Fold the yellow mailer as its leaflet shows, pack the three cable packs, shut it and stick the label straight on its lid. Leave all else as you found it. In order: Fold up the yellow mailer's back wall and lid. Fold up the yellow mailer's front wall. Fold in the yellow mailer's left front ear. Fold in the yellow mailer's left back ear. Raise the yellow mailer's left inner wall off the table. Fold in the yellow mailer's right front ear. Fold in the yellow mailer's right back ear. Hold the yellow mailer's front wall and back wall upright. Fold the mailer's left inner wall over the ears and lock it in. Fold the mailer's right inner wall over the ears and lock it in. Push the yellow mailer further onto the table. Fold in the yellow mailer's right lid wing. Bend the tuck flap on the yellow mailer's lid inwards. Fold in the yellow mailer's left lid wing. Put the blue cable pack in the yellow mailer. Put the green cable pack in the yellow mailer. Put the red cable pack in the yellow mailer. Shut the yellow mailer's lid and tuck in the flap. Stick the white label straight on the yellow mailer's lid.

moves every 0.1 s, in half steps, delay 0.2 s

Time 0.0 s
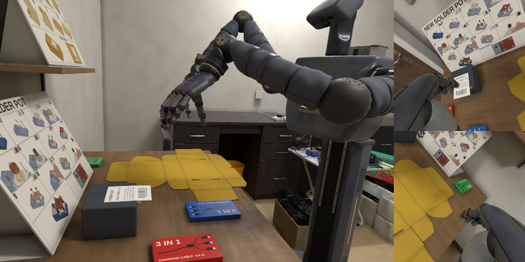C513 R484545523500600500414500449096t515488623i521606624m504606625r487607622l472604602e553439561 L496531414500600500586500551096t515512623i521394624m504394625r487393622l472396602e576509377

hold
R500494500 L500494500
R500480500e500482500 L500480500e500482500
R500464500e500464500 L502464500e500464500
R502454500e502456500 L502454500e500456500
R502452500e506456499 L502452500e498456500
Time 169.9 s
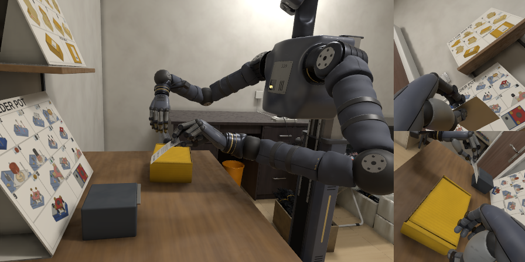C513 R474554498503600499503499400029t515525624i521569625m504569625r487570622l473572609e517528581 L490547425410542487542591506000t515458623i524447625m507447624r490458556l478458551e596545374

L490500601500506500500e463544572
L490500601500506500500e464538574
L490502601500506500500e462532576
L490502601500506500500e465526578
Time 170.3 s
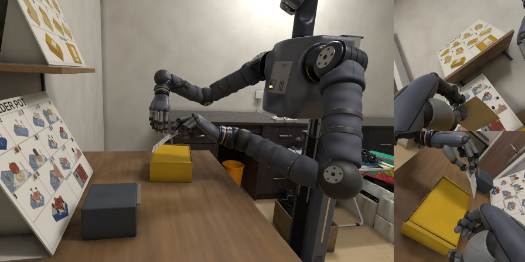C513 R474554498503600499503499400029t515525624i521569625m504569625r487570622l473572609e517528581 L487547451410542490542591504000t515458623i524447625m507447624r490458556l478458551e587556390

L491502592e468520575
L495500557
L500500518500502500500
hold
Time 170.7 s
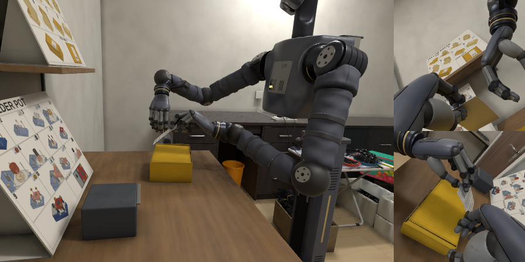C513 R474554499504600499503499400029t515525624i521569625m504569625r487570622l473572609e517528581 L485547471410542493542591503000t515458623i524447625m507447624r490458556l478458551e579563407

hold
hold
hold
L502516501
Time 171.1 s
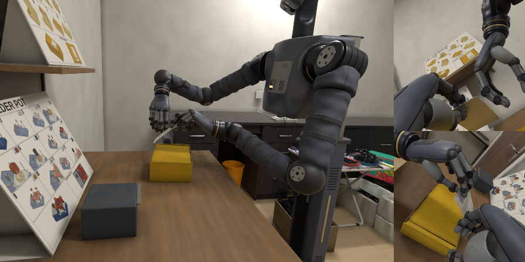C513 R474554498504600499503499400029t515525624i521569625m504569625r487570622l473572609e517528581 L485547475410542494542591502000t515458623i524447625m507447624r490458556l478458551e578563409

L506530501
L510536500
L515534501
L519532502
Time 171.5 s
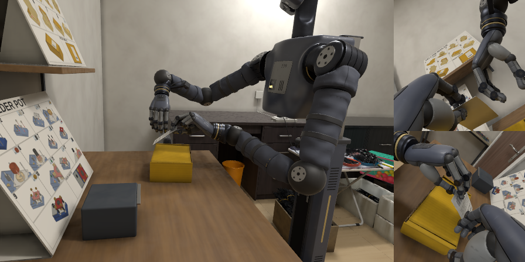C513 R474554499504600499503499400029t515525624i521569625m504569625r487570622l473572609e517528581 L485551476410542494542591502000t515458623i524447625m507447624r490458556l478458551e580563409

L521530501
L521528501501498494500
L518526500502498489500
L513516501
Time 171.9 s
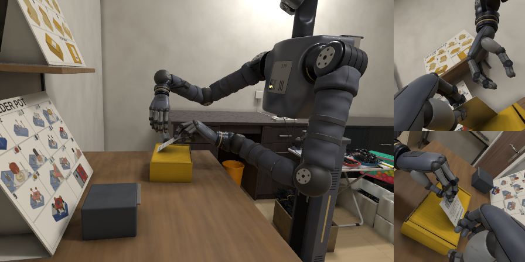C513 R474554499504600499503499400029t515525624i521569625m504569625r487570622l473572609e517528581 L489558476409542494542591502000t515458623i524447625m507447624r490458556l478458551e584564409

L504506499500500498500
hold
hold
R505512458 L500498500504500499500
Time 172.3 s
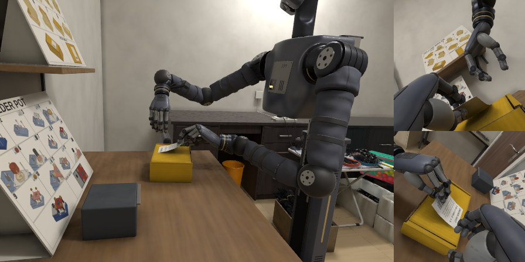C513 R474554499504600499503499400029t515525624i521569625m504569625r487570622l473572609e517528581 L492562476412546494546589504000t515458623i524448625m507447624r490458556l478458551e586565409

R507524416500498500500 L500498498506498501500
R508528400 L499500496506498501500
R507530408 L499502496506498501500
R506534439 Lt501489496m498508496r500499499l500500499
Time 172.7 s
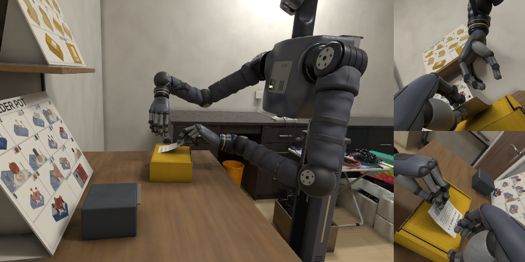C513 R475557490504600499503499400029t515525624i521569625m504569625r487570622l473572609e515530574 L492562476412547494546588506000t515458623i524448625m507447624r490458556l478458551e586565410

R505540470 L502498501502498500500
R504536489
R503528497 L500500500
R502522500
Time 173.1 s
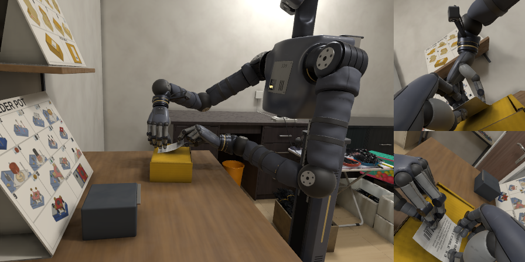C513 R476564476504600500504499400029t515525624i521569625m504569625r487570622l473572609e513534564 L492562475412547495546588509000t515458623i524448625m506447624r490457556l478458551e587565410

hold
Rm500502501
hold
Lt501490497i499505498m500505498
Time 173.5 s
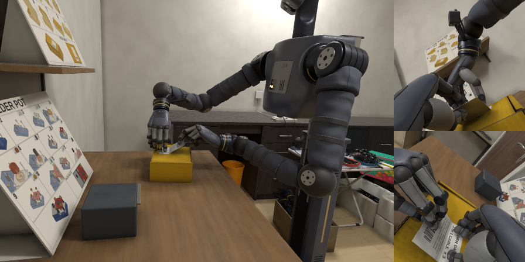C513 R476566475503600499503499400030t515523624i521569625m504568625r487570622l473572609e513534563 L492562476412547494546588509000t515458623i524448625m506447624r490457555l478458551e587565410

Rt500503500i500499500m500501501 Lt500497499i500502499m500502499
Rt500507499i500497499m500499500 Lt500501500i500499500m500499500
Rt500508499i500496499 Lt500502500i500498500m500498500
Lt500503500i500496500m500496500
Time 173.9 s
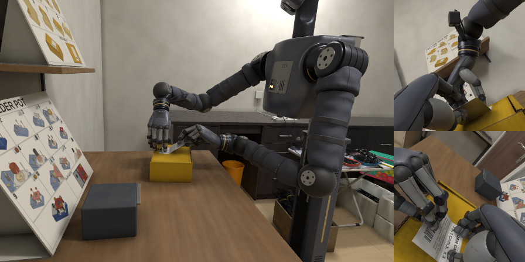C513 R476566475503600499503499400030t515523624i521569625m504568625r487570622l473572609e513534563 L492562476412547494546588509000t515459624i524448625m506447625r490457555l478458551e587565410

Rt500508499 Lt500504500i500495500m500495500
R500520502 Lt500511500i500490500m500491500r500502504l501501504
Lt500512500i500491501m500492501r500501503l500501503
Rt500506499 Lt500512500r500502507l501502506
